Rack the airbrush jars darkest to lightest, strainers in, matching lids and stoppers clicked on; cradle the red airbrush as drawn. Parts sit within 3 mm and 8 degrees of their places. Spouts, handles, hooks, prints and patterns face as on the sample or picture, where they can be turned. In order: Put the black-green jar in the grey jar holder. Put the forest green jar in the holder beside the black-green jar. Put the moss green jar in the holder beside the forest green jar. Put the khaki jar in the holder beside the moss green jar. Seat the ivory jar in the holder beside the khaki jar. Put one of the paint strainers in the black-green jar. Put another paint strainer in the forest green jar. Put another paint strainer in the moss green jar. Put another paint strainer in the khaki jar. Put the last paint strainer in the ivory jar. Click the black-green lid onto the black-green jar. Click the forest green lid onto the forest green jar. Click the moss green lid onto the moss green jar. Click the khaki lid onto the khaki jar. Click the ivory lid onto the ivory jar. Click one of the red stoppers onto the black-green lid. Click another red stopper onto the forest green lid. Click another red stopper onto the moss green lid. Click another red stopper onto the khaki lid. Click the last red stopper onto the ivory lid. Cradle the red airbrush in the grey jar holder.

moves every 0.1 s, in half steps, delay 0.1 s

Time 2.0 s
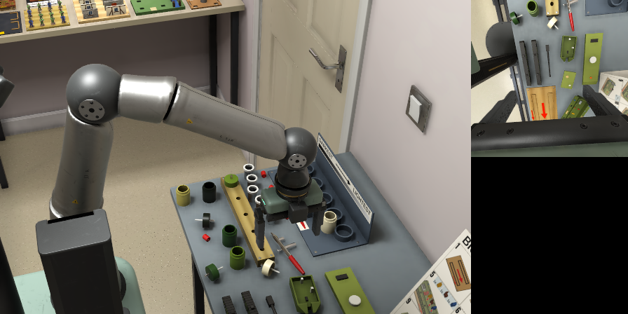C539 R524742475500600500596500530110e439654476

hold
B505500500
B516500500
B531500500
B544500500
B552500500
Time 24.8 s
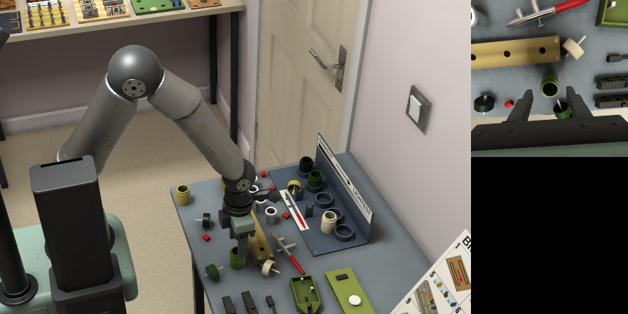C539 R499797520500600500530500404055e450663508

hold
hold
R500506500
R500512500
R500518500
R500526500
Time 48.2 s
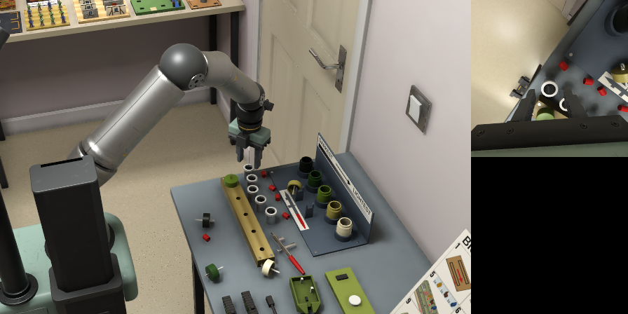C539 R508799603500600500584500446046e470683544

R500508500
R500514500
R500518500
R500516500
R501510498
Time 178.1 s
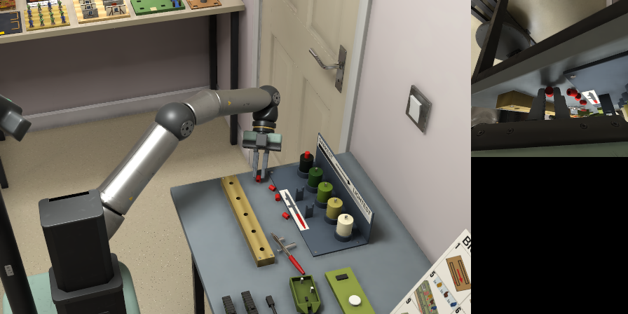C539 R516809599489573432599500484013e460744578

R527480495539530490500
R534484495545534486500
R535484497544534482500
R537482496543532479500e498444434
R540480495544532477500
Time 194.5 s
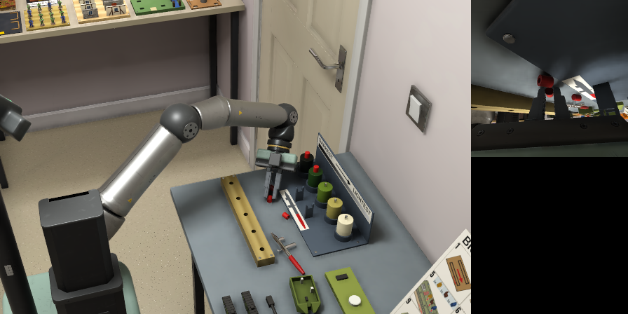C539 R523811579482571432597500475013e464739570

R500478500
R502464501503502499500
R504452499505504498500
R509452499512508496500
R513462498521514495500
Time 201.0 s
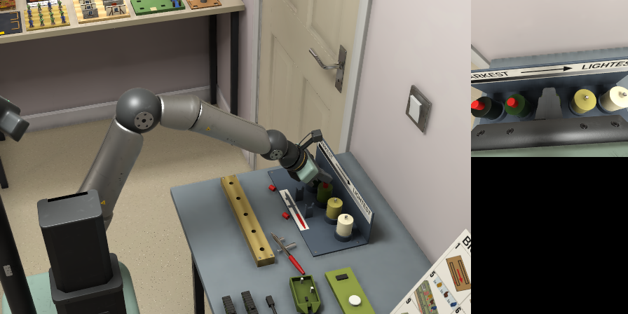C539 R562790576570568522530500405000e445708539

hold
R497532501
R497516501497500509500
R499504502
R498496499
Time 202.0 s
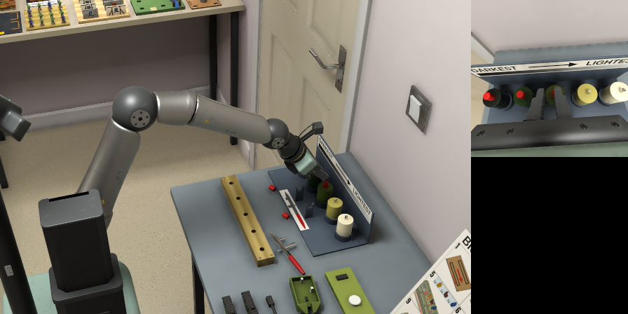C539 R556788578559578521533500406026e443707539

R407538536478480552500
R408538534476480551500
R410536532475482548500
R426540525478484539500
R447546518484488528500
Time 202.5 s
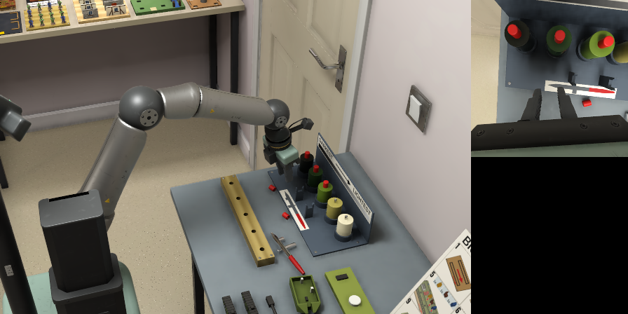C539 R531798587514599507550499413026e446710545

R471540509492494516500
R490528505497498508500
R497516501499500502500
hold
hold
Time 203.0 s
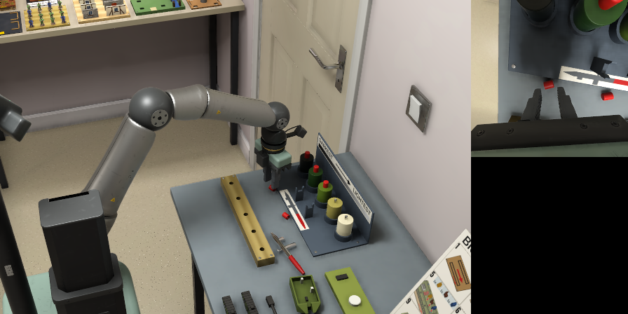C539 R524807589500600500554500416026e450714550

hold
R500504500
R500512500
R500520500500502500500
R500526500500504500500
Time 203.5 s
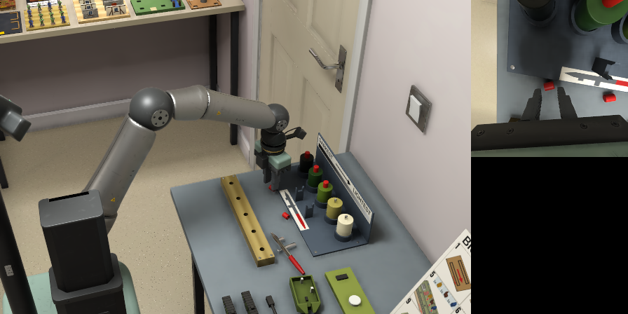C539 R524808589500600500554500416026e450714550

R500522500
R500516500
hold
hold
R500500500500502500485
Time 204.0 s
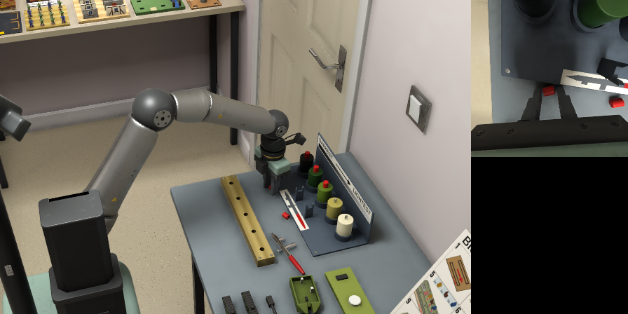C539 R524813589500600500553500415026e451716551

hold
R500500500500500500500
hold
hold
R500500500500500500494
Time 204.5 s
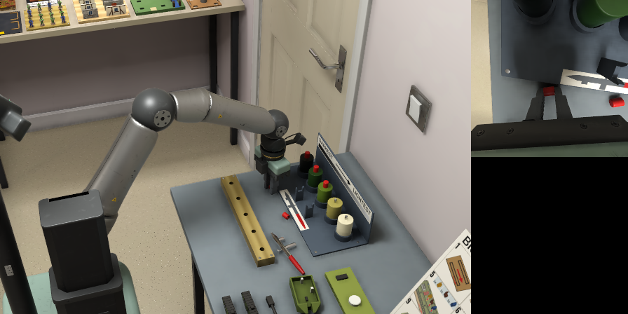C539 R524812589500600500552500415017e451716551

hold
hold
R495490502500488500500
R490480505500474500500
R482480509500462500500
R480488510500452500500
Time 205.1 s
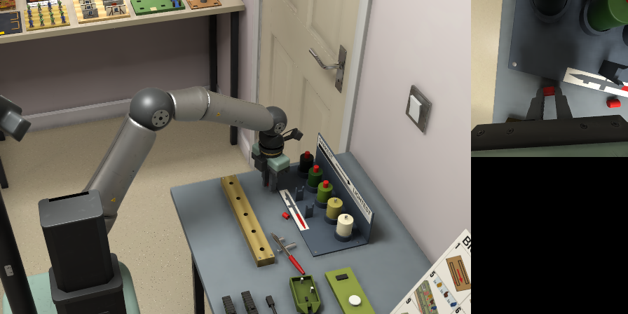C539 R522810590500600500563500423017e450715550

R480498510500454500500
R483510507500464500500
R490518505500480500500
R497520501
R500514500500498500500
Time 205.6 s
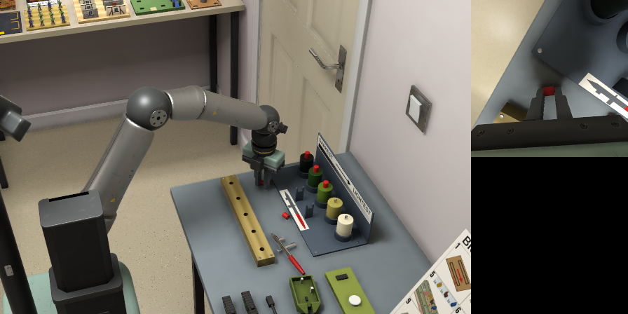C539 R518811592500600500584500446017e449713548

hold
hold
hold
R500500500500500500513
hold
hold
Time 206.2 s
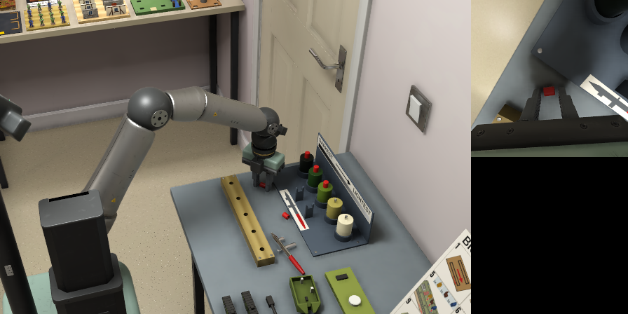C539 R518812592500600500585500447030e449714549

hold
R500498500
R500488500
R500478500499502502500
R501472498495512502500
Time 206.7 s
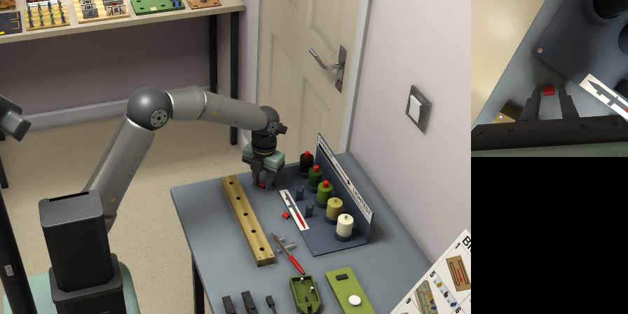C539 R518811592500600500585500447030e449713548

R501472496492524506500
R501482496490536509500
R501496496487546513500
R501500498487550514500
R501500498488552517500
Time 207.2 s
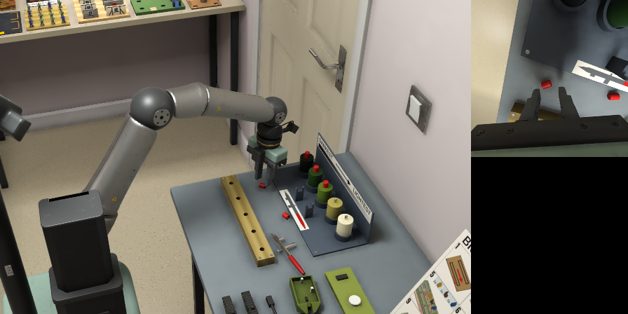C539 R518806591491599492564500423030e450715552

R501500498490552518500
R500500500492550518500
R498500499493552519500
R499500502495552520500
R501498503499550521500
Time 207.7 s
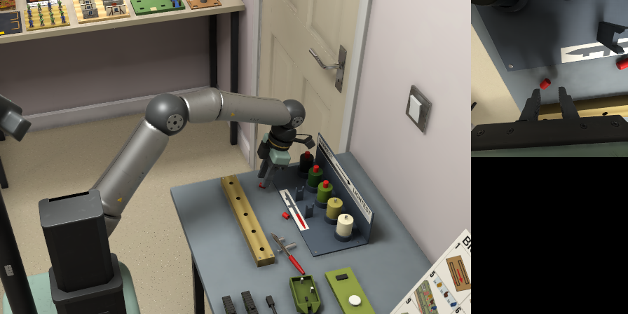C539 R518806591469595494518500402030e458723556

R501500503501550522500
R501500503502552520500
R502498505504552520500
R502498505506550519500
R504498506507546517500
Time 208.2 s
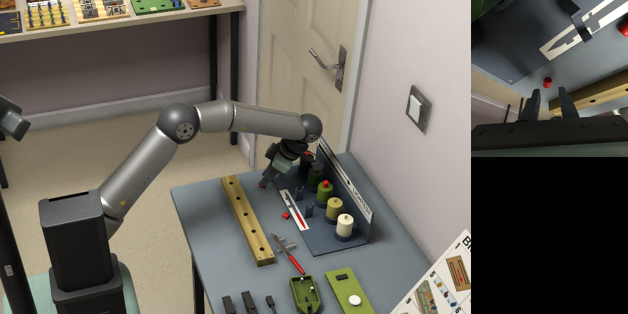C539 R519805592453587515469500405030e464728554

R502498505506536513500
R501500504506524508500
hold
hold
R502500501500500500500
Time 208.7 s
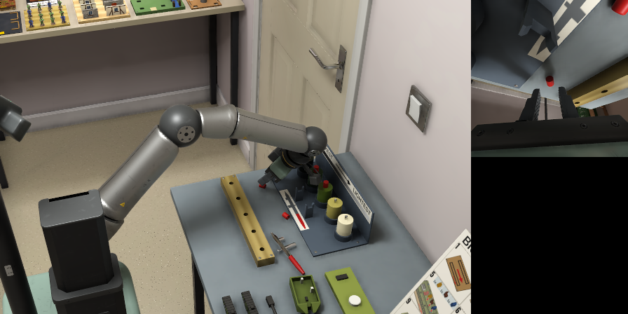C539 R519805593451582530447500415030e466727551

hold
hold
R497508497500498500500
R497516497500496500500
R498522499
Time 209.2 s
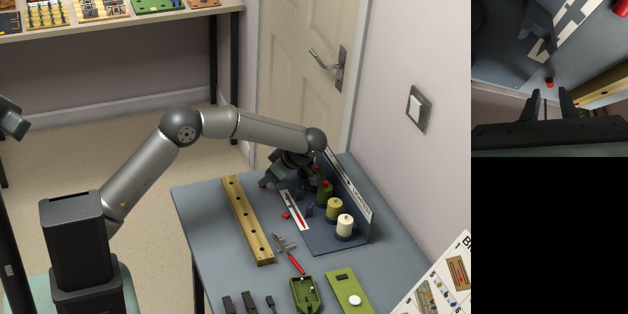C539 R519806593451582530448500415030e466727551

R498524499
R498520499
R500512500
hold
hold
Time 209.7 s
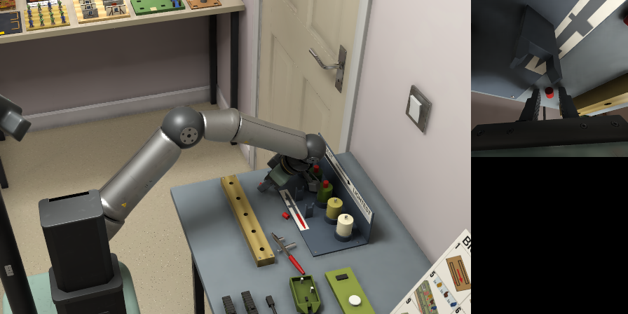C539 R519811593450582529449500414030e467729552

R500500500500500500477
hold
hold
hold
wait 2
R500490500
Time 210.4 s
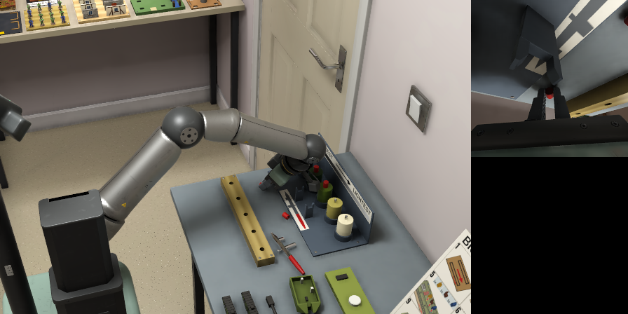C539 R519811593451582529449500414013e467729552

R501476498
R501458498
R503444499499500497500
R506442496496498494500
R515448488492496487500
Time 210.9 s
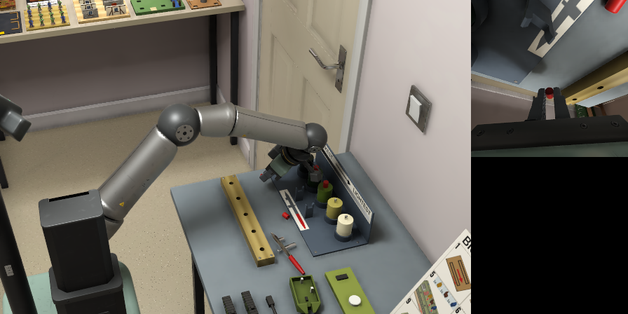C539 R519801592452583529449500414013e465726551

R526462479488494479500
R535472472483494471500
R545486467478492461500
R552494461476490454500e464474500
R555496458475488449500
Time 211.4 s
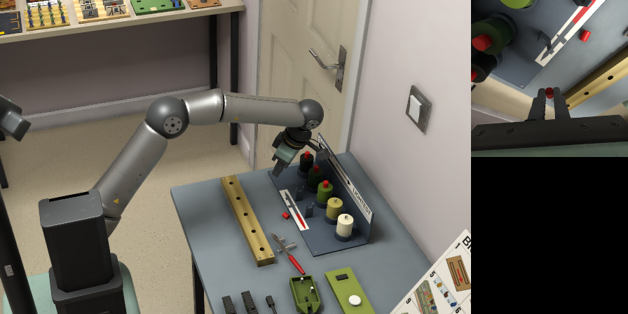C539 R528793585476596512454500411013e459721551

R557494456476488447500
R559494457476488447500
R559494457478488448500
R559490459478488446500
R559488459481490445500
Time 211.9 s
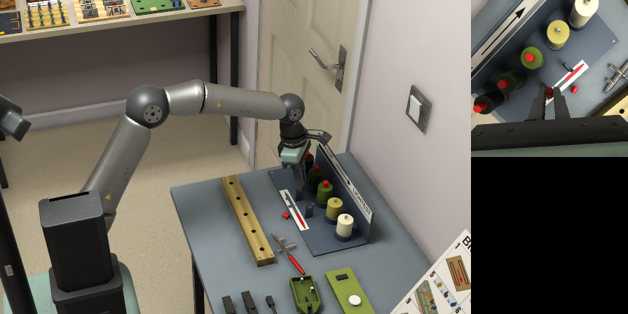C539 R545791573524597491465500406013e448714551

R559490459481490445500
R558488461483490445500
R557486463483488445500
R552488465486490449500
R536502476490492463500
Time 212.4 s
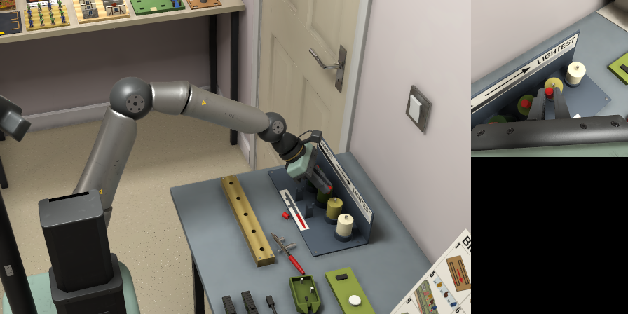C539 R561787562570569482475500403013e438712556

R519514488495496479500
R508512494498498489500
hold
hold
hold
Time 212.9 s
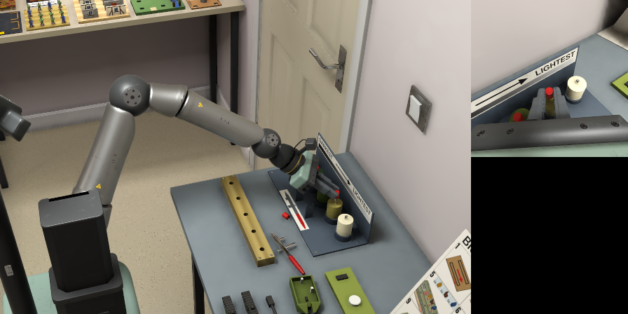C539 R565789560580557482478500402013e436717568

R499506497
R499512497
R498516499
R498518499
R500518500
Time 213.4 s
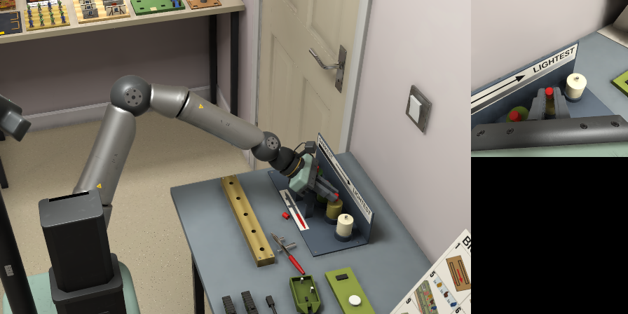C539 R564791560580557482478500402013e436718569

R500516500
R500510500501500503500
R500510500
R500510500
hold
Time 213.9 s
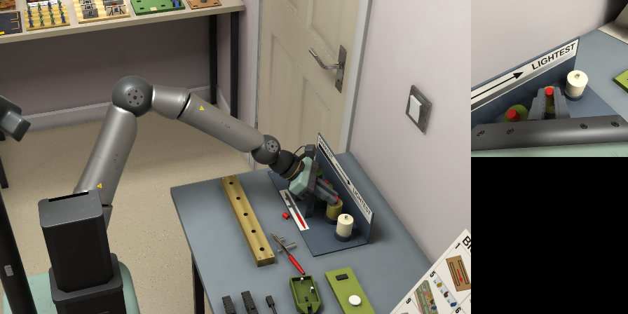C539 R564793560580558483478501402013e437719570

hold
R500506500499500502500
R500502500499500502511
R500500500
R500500500500500500500
R500498500
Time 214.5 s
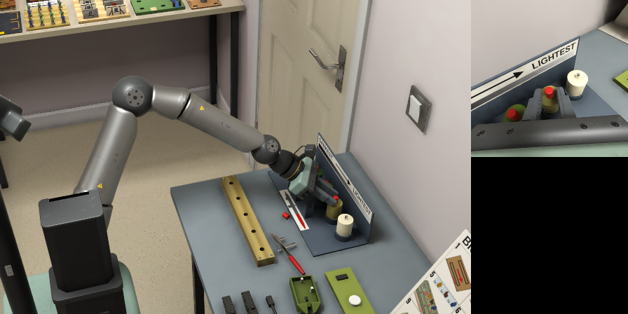C539 R564793560580558482478500402024e437719570

hold
R500490500
R500480500
R500474500
R500476500
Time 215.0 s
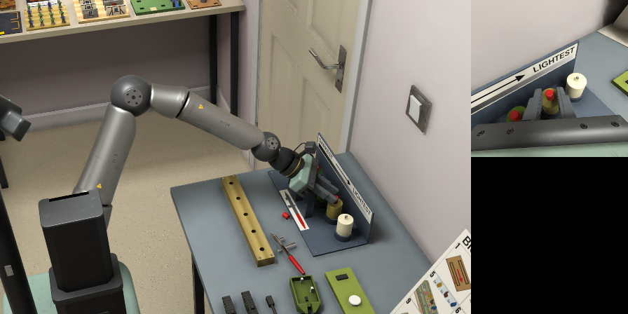C539 R564790560580558482478500402024e436718569

R505484498
R510496497500500500476
R509504499
R502506501
R500508500
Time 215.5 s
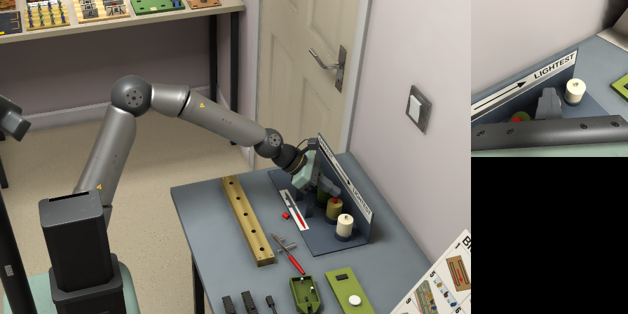C539 R566788559580558482478500402000e437717566

R500508500
R500512500
R500516500499500502500
R499522502
R497530501501500504500
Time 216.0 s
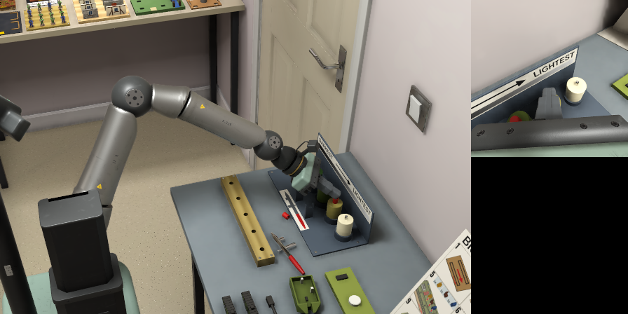C539 R566790559580557482478500402000e437718568

R497538501
R500544500499500508500
R497548501
R496550499499502510500
hold
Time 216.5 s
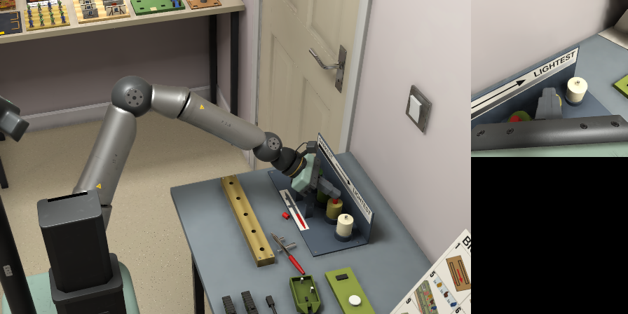C539 R566790560581556483479501402000e437719569

hold
R499532497499500510500
R501516498499500508500
R501504498
R501496498
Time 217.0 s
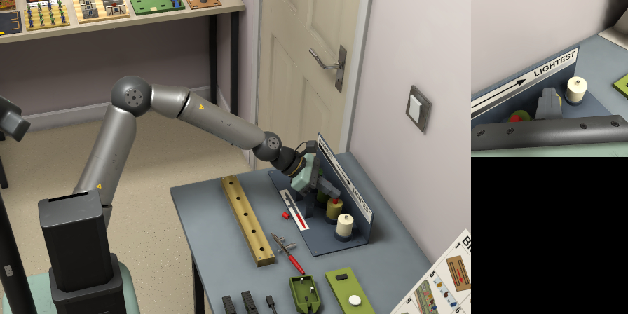C539 R566790560581556483478501402000e436719569

R498484499
R493478502500494506500
R478494503502482520500
R465512503504472531533
R458516505505466535500e518458381
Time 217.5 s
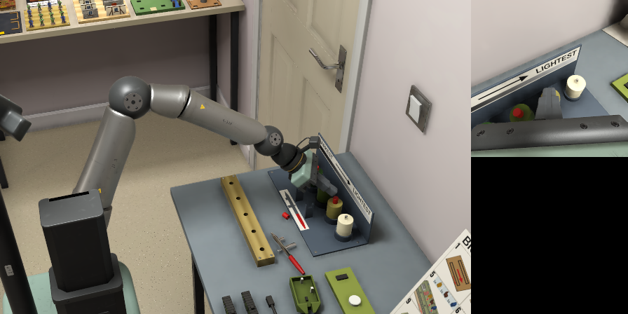C539 R563788560575566490487499401000e437712558

R454518510501464539500
R451522508499462540500
R451522506497462539500
R449524506493462540500
R449524506491462539500
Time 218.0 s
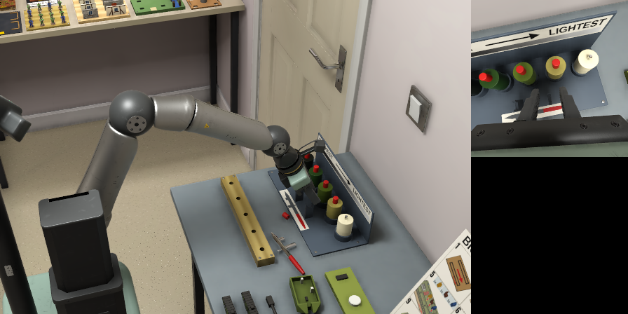C539 R550793561546588510522499402033e442705533

R451522502489464538500
R452522498485464537500
R452522498482464534500
R454524497481468531500
R465530496485476524500
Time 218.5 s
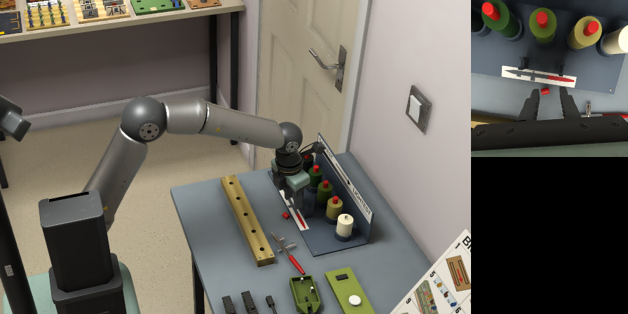C539 R536799562511599506554499416033e448708531

R477536498490482516500
R488532498493490508500
R496524499
R500512500
hold
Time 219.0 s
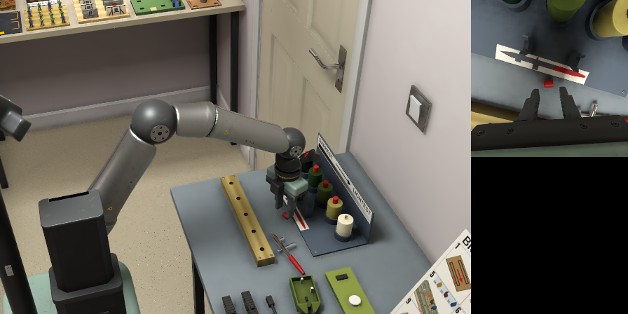C539 R532806561500600499564500423033e453711534

hold
hold
R500506500
R500512500
R500520500
R502526501
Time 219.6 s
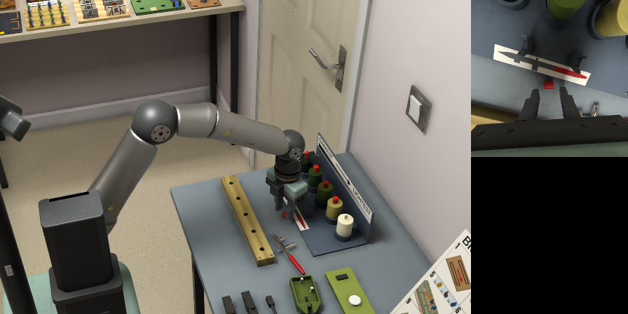C539 R532808561500600499563500423033e454712534

R499524502
R499516502
R500506500
hold
R500500500500502500478
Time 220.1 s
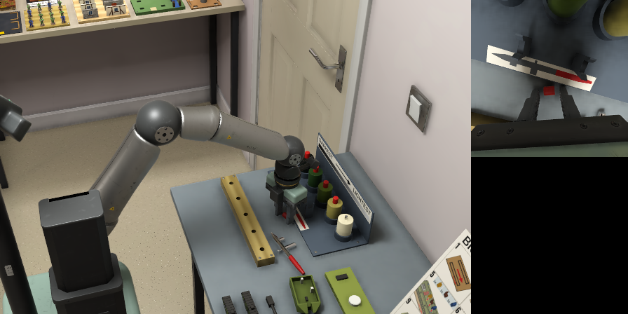C539 R532813561500600499563500423033e456713535

R500500500
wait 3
R500500500500500500494
hold
hold
R496492499500504500500
R490486499500512500500
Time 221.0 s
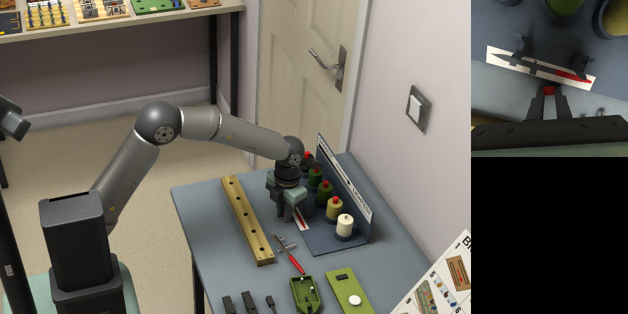C539 R532813561500600499563500422017e456713535

R482488496500526500500
R477498494500534500500
R481508493500528500500
R490514499500516500500
R496510499500508500500
